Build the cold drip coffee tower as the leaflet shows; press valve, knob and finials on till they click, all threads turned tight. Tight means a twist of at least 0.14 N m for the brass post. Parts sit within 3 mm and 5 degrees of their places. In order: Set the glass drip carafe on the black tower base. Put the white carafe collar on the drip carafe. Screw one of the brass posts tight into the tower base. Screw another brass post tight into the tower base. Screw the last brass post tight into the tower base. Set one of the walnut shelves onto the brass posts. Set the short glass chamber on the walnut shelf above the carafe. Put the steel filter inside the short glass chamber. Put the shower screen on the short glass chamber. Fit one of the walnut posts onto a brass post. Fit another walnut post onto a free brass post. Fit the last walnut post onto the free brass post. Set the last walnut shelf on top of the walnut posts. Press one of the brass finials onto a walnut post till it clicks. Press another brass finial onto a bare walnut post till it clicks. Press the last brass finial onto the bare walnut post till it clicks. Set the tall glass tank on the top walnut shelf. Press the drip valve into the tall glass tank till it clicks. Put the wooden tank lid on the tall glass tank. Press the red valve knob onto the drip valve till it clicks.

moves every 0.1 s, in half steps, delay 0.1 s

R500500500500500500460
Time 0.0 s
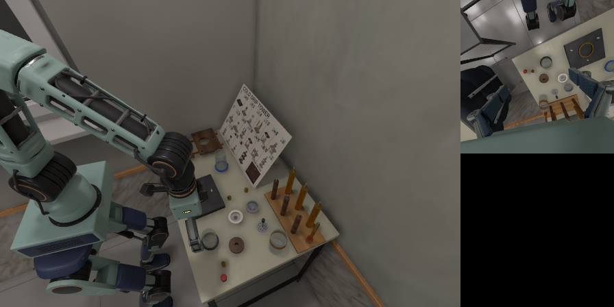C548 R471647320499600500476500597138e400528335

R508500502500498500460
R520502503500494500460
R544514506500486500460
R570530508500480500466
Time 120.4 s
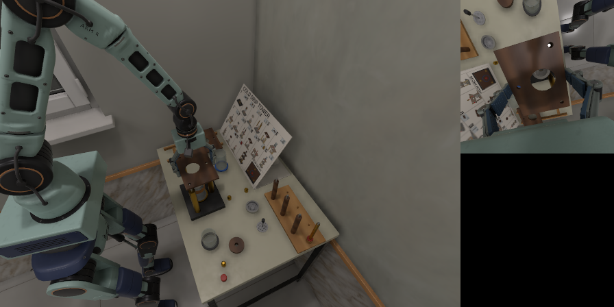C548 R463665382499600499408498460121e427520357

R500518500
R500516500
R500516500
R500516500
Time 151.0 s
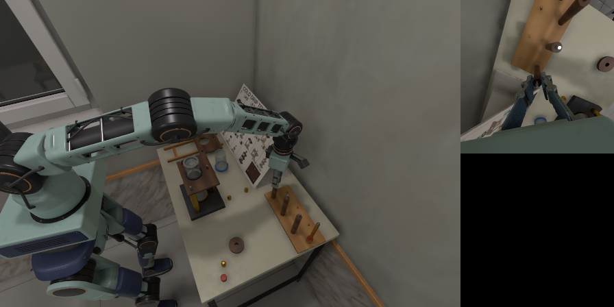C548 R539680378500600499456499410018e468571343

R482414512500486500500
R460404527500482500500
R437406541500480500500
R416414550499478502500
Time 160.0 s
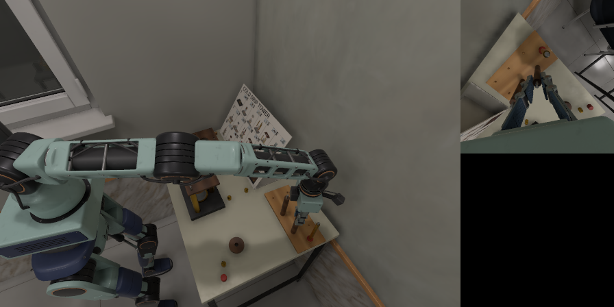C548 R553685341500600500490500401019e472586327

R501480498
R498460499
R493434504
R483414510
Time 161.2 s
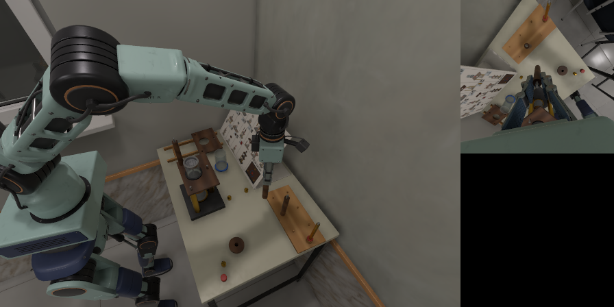C548 R519644360501600500489500401018e449533325

R386466565
R387468565
R385472567
R387478567
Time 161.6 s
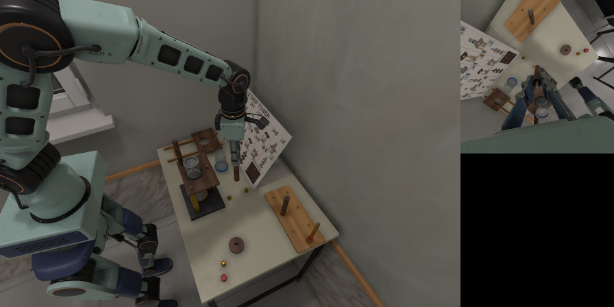C548 R497637372501600500489500401018e438522328

R397484560
R414490552
R436496539
R458500526
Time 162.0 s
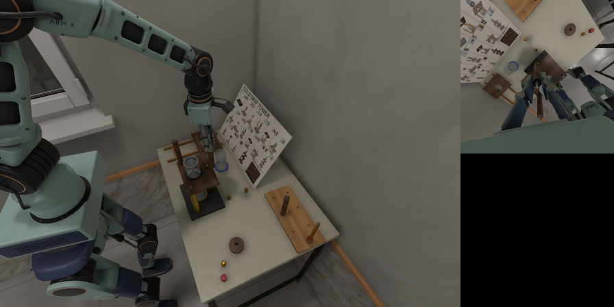C548 R475634385501600499489499401018e424514335

R480500513
hold
R500500500
hold
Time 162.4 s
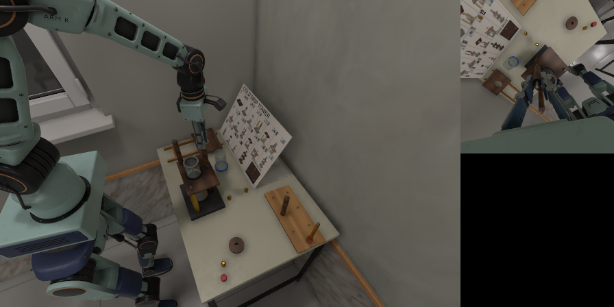C548 R472634386500600500489500401018e423513335

R500502500
R501508502
R501514502
R502518501
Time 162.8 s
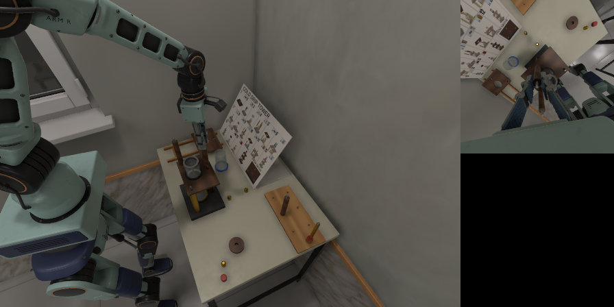C548 R473636387500600500489500401018e424514336

R501518498
R501518498
R500516500
R500516500502500501500
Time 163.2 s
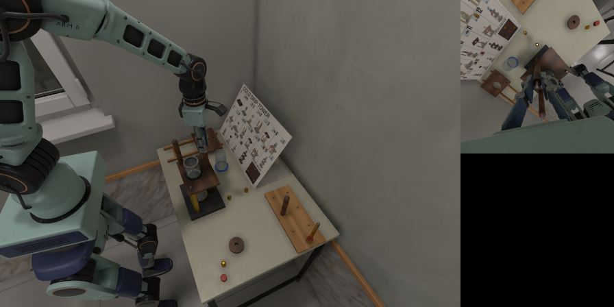C548 R473640387500600500489500401018e427515336

R500516500
R501510498
hold
hold
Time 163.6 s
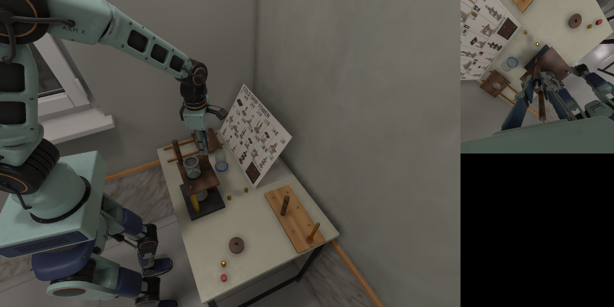C548 R473642386499600501489501401018e428516336

R500502500500500500519
hold
hold
hold
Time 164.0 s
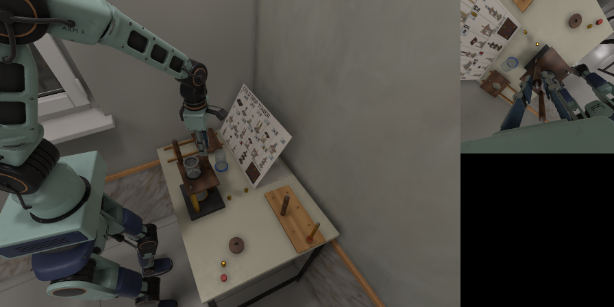C548 R473642386499600501489501401037e428516336

hold
hold
R500488500
R500468500
R500450500
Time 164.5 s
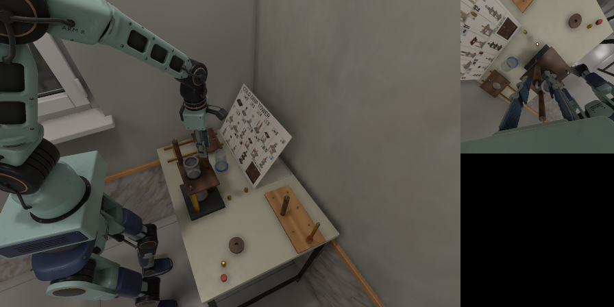C548 R473640386500600501489501401038e426515335

R500438500
R506448500
R516470494
R539494486
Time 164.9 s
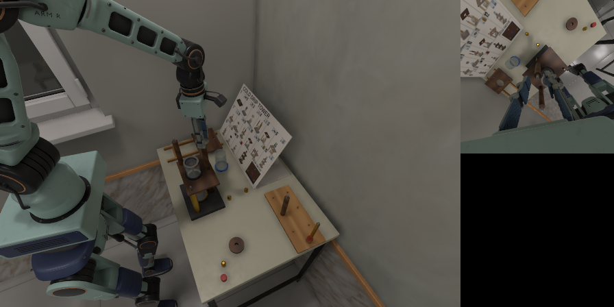C548 R474629386500600501489501401038e421512334

R562514477
R585534469
R603550463
R610560459
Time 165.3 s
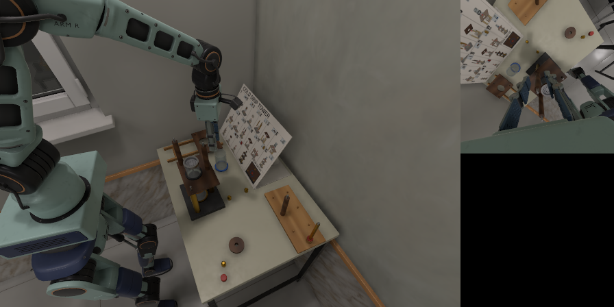C548 R488633381499600501489501401038e434520332

R613564457
R615566458
R615568458
R612572459
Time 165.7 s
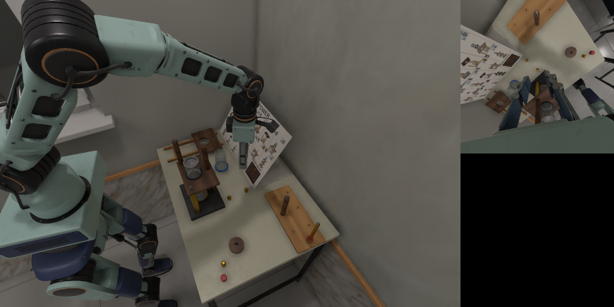C548 R513647372498600501489501401038e452537329

R610572461499500496500
R605570462
R596564465
R578554473499500498500
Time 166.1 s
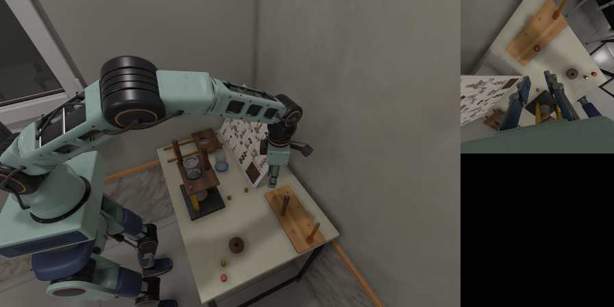C548 R533661364498600500489500401038e463553329

R553540481
R532524490
hold
hold
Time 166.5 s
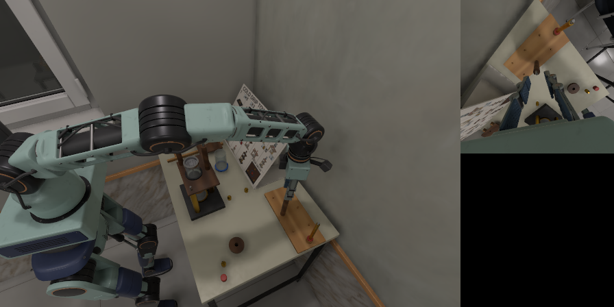C548 R545670359498600500489500401038e469569332

hold
hold
hold
R502518501
